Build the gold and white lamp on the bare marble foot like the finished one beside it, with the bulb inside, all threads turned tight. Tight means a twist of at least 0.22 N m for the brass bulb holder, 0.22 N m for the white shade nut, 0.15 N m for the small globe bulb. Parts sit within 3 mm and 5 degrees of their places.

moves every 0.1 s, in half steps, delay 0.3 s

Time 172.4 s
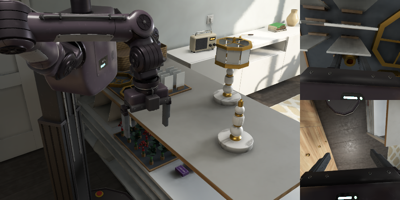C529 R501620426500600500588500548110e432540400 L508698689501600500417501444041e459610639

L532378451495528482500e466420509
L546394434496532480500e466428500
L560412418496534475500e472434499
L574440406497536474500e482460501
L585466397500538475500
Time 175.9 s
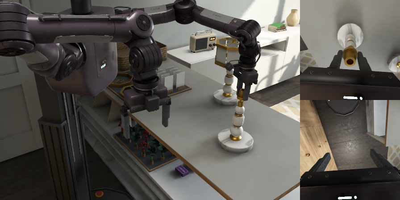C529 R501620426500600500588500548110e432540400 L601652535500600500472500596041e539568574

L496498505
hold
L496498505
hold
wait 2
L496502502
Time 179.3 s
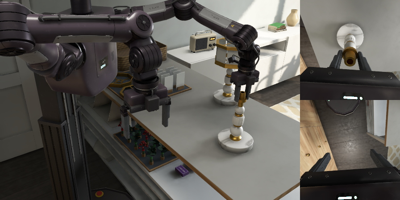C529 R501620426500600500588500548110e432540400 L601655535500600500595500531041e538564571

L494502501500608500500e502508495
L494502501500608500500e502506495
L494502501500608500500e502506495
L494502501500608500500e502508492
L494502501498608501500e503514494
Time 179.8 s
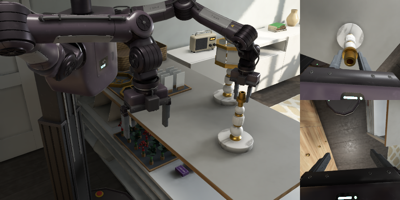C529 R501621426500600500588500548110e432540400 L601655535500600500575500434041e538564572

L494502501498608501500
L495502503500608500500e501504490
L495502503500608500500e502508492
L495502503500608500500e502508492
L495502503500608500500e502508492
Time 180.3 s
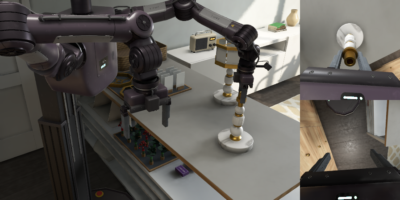C529 R501620426500600500588500548110e432540399 L601655535500600500482500402041e538564572

L495502503500608500500
L495502503500608500500e501504490
L495502503500608500500e504514491
L495502503500608500500
L495502503500600500500
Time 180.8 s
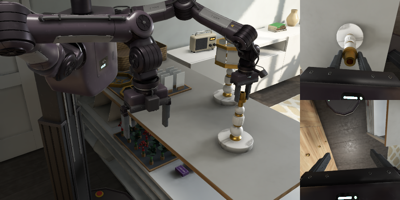C529 R501620426500600500588500548110e432540399 L601656535500600500406500466041e538563572

L495502503500562500500
L495502503500522500500
hold
hold
L496498502500500500500
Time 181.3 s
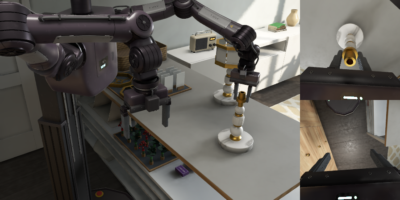C529 R501620426500600500588500548110e432540400 L601656535500600500414500552041e537561571

hold
hold
hold
L496498502500498500510
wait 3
L496498502500498500500
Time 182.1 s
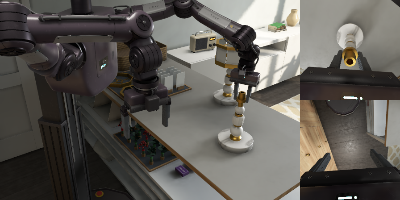C529 R501620426500600500588500548110e432540400 L601656535500600500415500553041e537561571

L497500504500462500500
L497502504500416500500
L496502502500396500500
L496500502500392500500
L496500502500392500500
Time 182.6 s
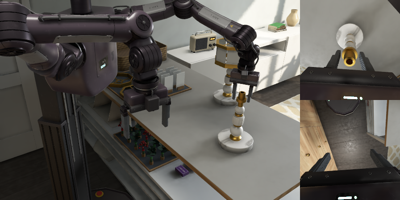C529 R501620426500600500588500548110e432540400 L601656535500600500406500534051e537562572

L496500502500392500500
L496498502500392500500
L496498502500392500500e502512492
L496498502500392500500e501500486
L496498500500392500500e501500488
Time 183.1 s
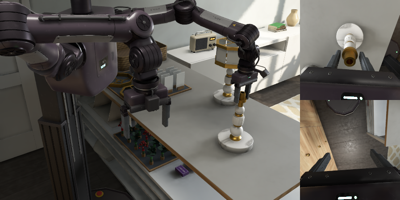C529 R501620426500600500588500548110e432540400 L601656535500600500423500436051e539569574

L496498502500392500500e501500488
L496498502500392500500e501500488
L498498501500390500500
L498498501500390500500e501506490
L496500502500392500500e501498488
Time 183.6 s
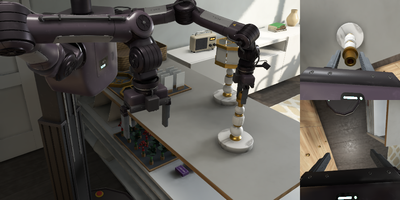C529 R501621426500600500588500548110e432540399 L601656535500600500516500401051e539569574

L496498502500392500500
L496498502500392500500e501506490
L496500502500392500500e501498488
L496498500500392500500e501500488
L496498502500390500500e501508490
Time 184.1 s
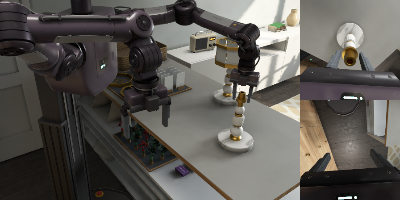C529 R501620426500600500588500548110e432540400 L601656535500600500594500465051e539570574

L496498502500390500500e501506490
L497500504500392500500e501500488
L497500504500392500500
L496498502500394500500e501502488
L496498502500428500500
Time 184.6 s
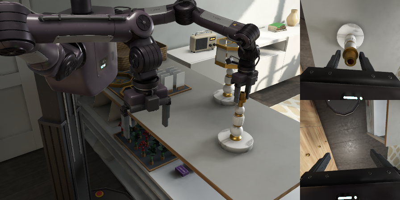C529 R501620426500600500588500548110e432540399 L601656535500600500578500563051e539569574

L496496500500474500500
hold
L496500502500500500460
L497500504500500500460
L496498502500500500460
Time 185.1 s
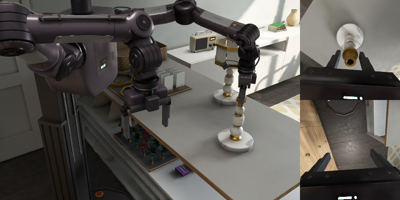C529 R501620426500600500588500548110e432540400 L601656535500600500525500597051e539569573

L496498502
hold
L496498502498500501490
L496498502498504501490
L498500501499536498490
L498500501499578498500
L496500502500600500500
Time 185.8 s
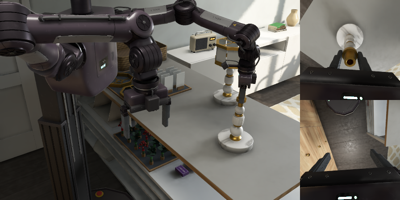C529 R501620426500600500588500548110e432540400 L601656535500600500525500597041e539569573

L496500502500604500500e497480486
L496500500500604500500
L496500500500604500500e499494489
L496500500498606501500e501506490
L496500500498606501500e502510492
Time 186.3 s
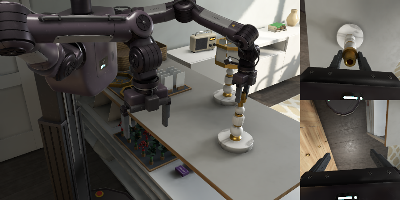C529 R501620426500600500588500548110e432540400 L601656535500600500582500558041e538565572

L496500500500604500500
L496500500500604500500e501500488
L494500501500604500500e502508492
L494500501500604500500e503512494
L494500501500604500500
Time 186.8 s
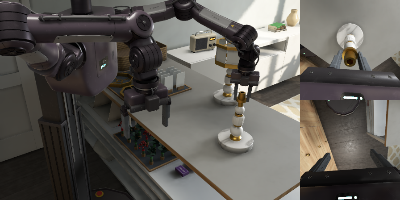C529 R501620426500600500588500548110e432540400 L601656535500600500593500462041e538563572

L494500501500604500500e501504490
L494500501500606500500e502510492
L494500501500606500500e502510492
L494500501500604500500e502508492
L494500501500604500500e502508492
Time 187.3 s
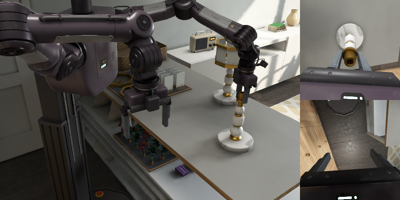C529 R501620426500600500588500548110e432540399 L601656535500600500518500402041e538563572

L495500503500604500500
L495500503500604500500e501506490
L495500503500604500500e503514494
L495500503500604500500
L495500503500604500500e501504490
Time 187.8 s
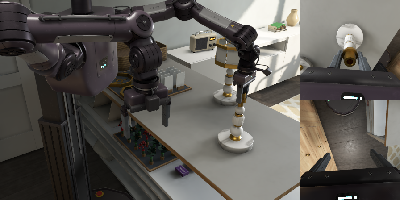C529 R501620426500600500588500548110e432540399 L601656535500600500426500433041e538563572

L495500503500604500500
L495500503500604500500
L496500505500602500500
L496500505500570500500
hold
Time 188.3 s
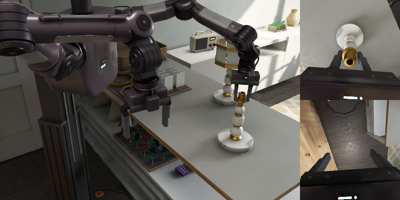C529 R501620426500600500588500548110e432540399 L601656535500600500404500526041e538563572

L497500504500504500500
hold
L497500504500498500510
hold
hold
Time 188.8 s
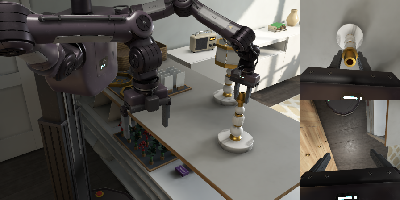C529 R501620426500600500588500548110e432540399 L601656535500600500429500571041e537560570

hold
L496498502500498500500
L496498502500464500500
L498498501500422500500
L498498501500402500500
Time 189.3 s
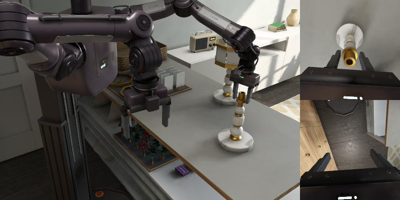C529 R501620426500600500588500548110e432540400 L601656535499600500428500570051e537560570

L496498502500398500500
L496498502500396500500
L496500502502396499500
L496500502502396499500
L497498504500396500500
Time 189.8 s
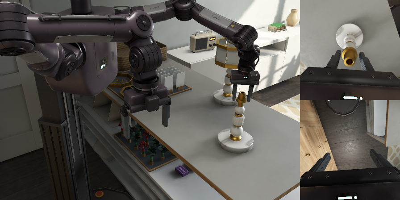C529 R501620426500600500588500548110e432540400 L601656535499600500400499499051e538564572

L496498502500398500500e502512495
L498498501500398500500
L497498499500396500500e501502488
L496500502500396500500e500498491
L496498502500398500500
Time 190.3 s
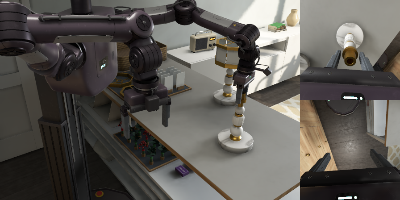C529 R501621426500600500588500548110e432540399 L601656535500600500447500415051e539569573

L496498502500396500500e501504493
L496500502500396500500e500496491
L496498502500396500500
L496498502500396500500e501506490
L496500502500398500500e501500486
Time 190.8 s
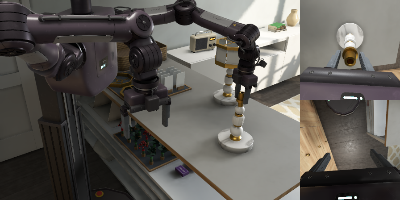C529 R501620426500600500588500548110e432540400 L601656535500600500542500409051e539569574

L496498502500398500500
L496498502500396500500e501504490
L497500504501396502500e500500484
L498498501500396500500
L496498500500396500500e501506490
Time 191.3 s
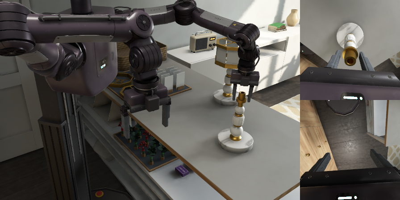C529 R501620426500600500588500548110e432540400 L601656535500600500599500486051e539570574

L495500503500396500500e501498488
L496498502500396500500e501500488
L496498502500400500500e501500488
L498498501500432500500
L496500502500474500500
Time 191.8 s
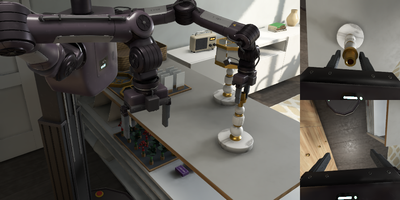C529 R501621426500600500588500548110e432540400 L601656535500600500565500576051e539569573

hold
L496498502500500500460
L496498502500500500460
L496498502500500500460
hold
L496498502500502500490
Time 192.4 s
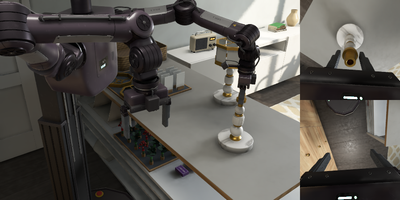C529 R501620426500600500588500548110e432540400 L601656535500600500530500595051e539569573

L496498502500502500490
L496498502499502498490
L496498502499536498500
L496498502500578500500
L496500502500600500500e499484480
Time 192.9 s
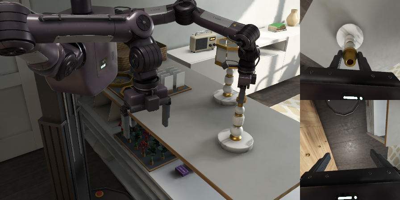C529 R501620426500600500588500548110e432540400 L601656535500600500530500595041e539569573

L496500500500604500500
L496500500500604500500
L496500500500604500500e501500488
L496500500500606500500
L496500500500606500500e502506487
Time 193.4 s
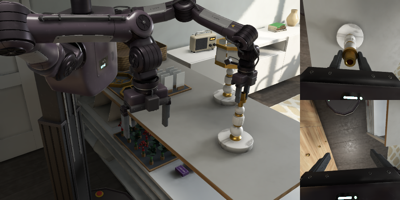C529 R501620426500600500588500548110e432540399 L601656535500600500584500554041e538565572

L496500500500604500500e502510492
L494500501500604500500
L494500501500604500500e501504490
L494500501500606500500e504514491
L494500501500606500500
